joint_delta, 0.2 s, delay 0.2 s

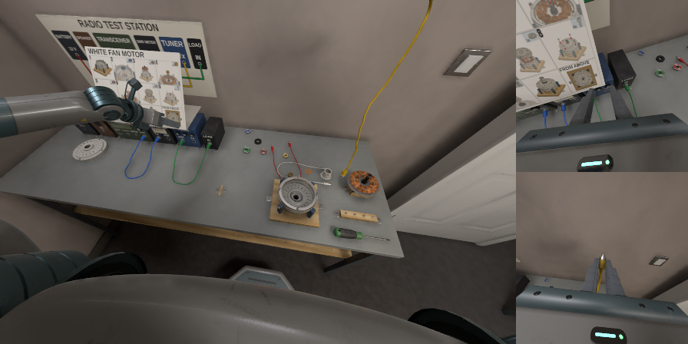R joints 142 49 -109 119 -108 71 74, 655 -249 606, 87 0 -50, -1 -100 0, 15. L joints 108 77 -122 113 -120 40 41, 650 457 200, 65 -11 -75, -18 -98 0, 37. Torso joints 746. Base. Camera 127 12 662, 58 9 -81, 15 -99 0

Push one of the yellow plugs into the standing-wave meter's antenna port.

R500500500500500500500485 B500500500
